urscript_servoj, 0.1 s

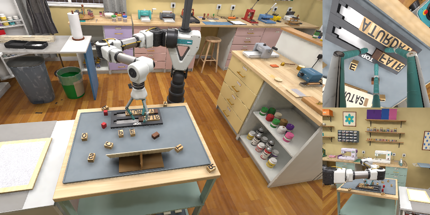R joints 92 49 -84 109 88 -92 -48, 600 -215 39, 3 3 -100, -29 96 2, 61, tips 0 -36 200, 32 19 200, -32 19 199. Torso joints 290. Base. Camera 1327 -64 721, -78 -4 -63, -10 99 6
servoj([1.6066, 0.8588, -1.4712, 1.8937, 1.5430, -1.6015, -0.8340])
rq_move(167)
set_thumb([0.000, -0.036, 0.200])
set_index([0.032, 0.019, 0.200])
set_middle([-0.032, 0.019, 0.199])
set_torso([0.290])
set_base([0.000, 0.000, 0.0000])

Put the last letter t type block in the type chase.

servoj([1.6289, 0.8362, -1.4565, 1.8793, 1.5652, -1.6278, -0.8250])
set_thumb([0.000, -0.037, 0.200])
set_middle([-0.031, 0.018, 0.199])
set_base([0.000, 0.000, -0.0001])
